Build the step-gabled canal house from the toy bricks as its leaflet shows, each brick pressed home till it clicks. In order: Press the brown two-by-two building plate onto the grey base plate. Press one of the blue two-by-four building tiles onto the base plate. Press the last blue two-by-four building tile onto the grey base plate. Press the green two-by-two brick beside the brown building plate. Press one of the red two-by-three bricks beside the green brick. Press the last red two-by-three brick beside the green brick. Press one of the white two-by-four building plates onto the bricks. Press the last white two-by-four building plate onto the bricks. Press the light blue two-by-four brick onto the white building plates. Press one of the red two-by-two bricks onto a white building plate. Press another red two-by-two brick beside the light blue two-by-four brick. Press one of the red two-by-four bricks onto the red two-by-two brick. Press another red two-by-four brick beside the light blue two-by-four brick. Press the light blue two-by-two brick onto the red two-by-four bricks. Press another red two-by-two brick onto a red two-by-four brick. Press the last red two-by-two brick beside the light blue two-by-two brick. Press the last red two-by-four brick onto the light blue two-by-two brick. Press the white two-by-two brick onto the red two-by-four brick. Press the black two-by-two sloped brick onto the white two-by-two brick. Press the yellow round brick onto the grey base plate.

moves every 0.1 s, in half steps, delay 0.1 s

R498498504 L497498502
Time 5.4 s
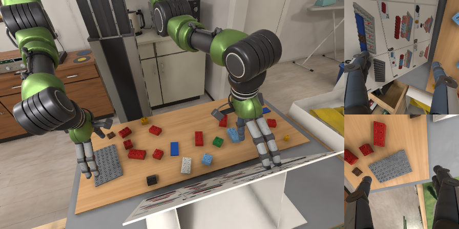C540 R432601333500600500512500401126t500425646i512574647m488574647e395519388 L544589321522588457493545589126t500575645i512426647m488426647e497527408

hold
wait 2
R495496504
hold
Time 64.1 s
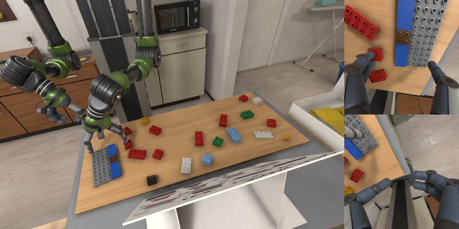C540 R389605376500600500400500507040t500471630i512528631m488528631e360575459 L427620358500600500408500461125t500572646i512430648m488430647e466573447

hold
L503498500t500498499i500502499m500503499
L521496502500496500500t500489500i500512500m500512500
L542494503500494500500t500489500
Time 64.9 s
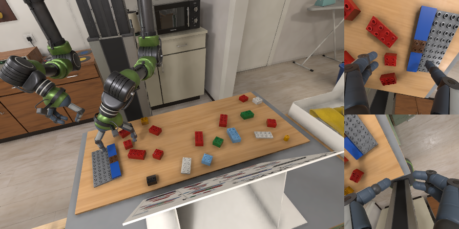C540 R389605376500600500400500507040t500471630i512528631m488528631e360575459 L443619358500600500411500454094t500557646i512445647m488446646e469574451

L628494504502478499500t500488500i500512500m500513500
L628492504500478500500t500489500i500511500m500512500
L629494506500476497500t500489500i500511500m500512500
L628492504500476497500t500488500i500512500m500512500
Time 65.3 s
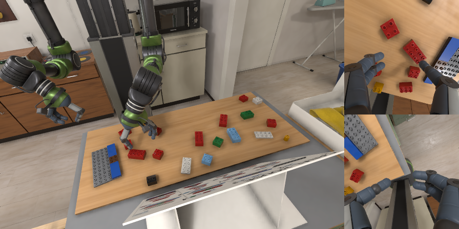C540 R389605376500600500400500507040t500471630i512528631m488528631e360575459 L465618358499600501419500442067t500543646i512458647m488460647e471574453

L628494504500476497500t500488500i500512500m500511500
L628494504502476499500t500494500i500505500m500505500
L629496506502478499500t500495500i500505500m500504500
L629496506500478497500t500496499i500503499
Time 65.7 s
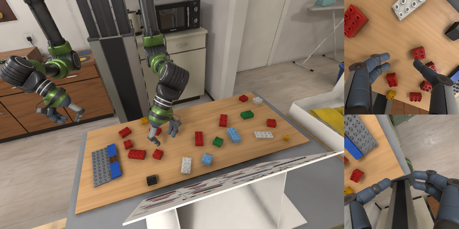C540 R389605376500600500400500507040t500471630i512528631m488528631e360575459 L488617359500600501428501431048t500533646i512468647m488469647e475574452

L628496504500478497500t500489497i500509498m500509498
L628496504500478497500t500496499i500503499m500503499
L628498504500480497500t500501500i500500501m500500501
L628498504500480497500i500498501m500497501
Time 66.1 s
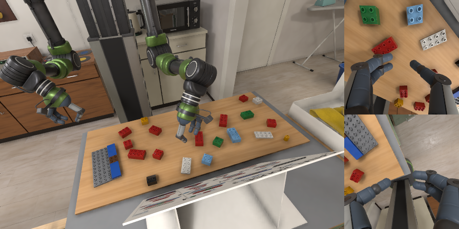C540 R389605376500600500400500507040t500471630i512528631m488528631e360575459 L511617360500600501438501422037t500527644i512473646m488473646e480573447

L618500504500482497500t500503501
L606504506502486499500
L582508504500490500500
L560508503499492498500
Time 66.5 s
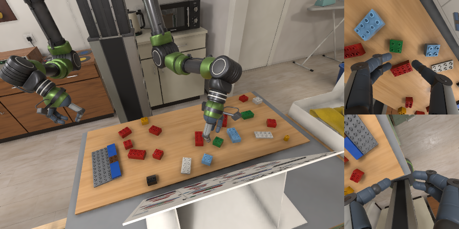C540 R389605376500600500400500507040t500471630i512528631m488528631e360575459 L530618360500600502445502416042t500530645i512471647m488471647e488571442

L532506503
L514502502
hold
hold
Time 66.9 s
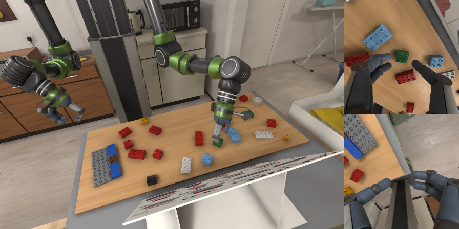C540 R389605376500600500400500507040t500471630i512528631m488528631e360575459 L535619360501600502447502415042t500530645i512471647m488471647e489570441

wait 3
L497498502
hold
hold
L497498502
hold
hold
L496518501500508500500
L493538500500516500500
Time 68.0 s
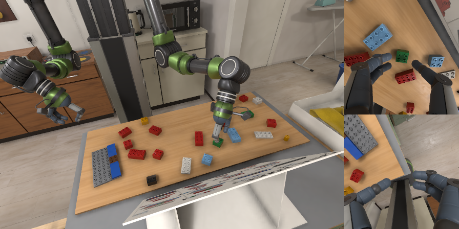C540 R389605376500600500400500507040t500471630i512528631m488528631e360575459 L534619360501600502447502415042t500530645i512471647m488471647e489570441

L494548502
L497542502500508500500
L498526501
L498512501
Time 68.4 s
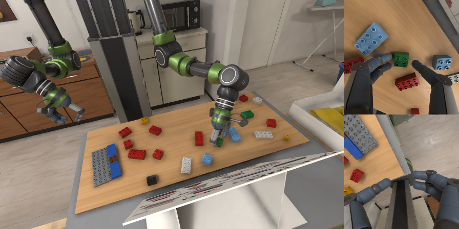C540 R389605376500600500400500507040t500471630i512528631m488528631e360575459 L533627360501600502441502419042t500530645i512471647m488471647e489570441

hold
Lt500496500i500504500m500504500
Lt500489500i500511500m500511500
Lt500492498i500506499m500506499
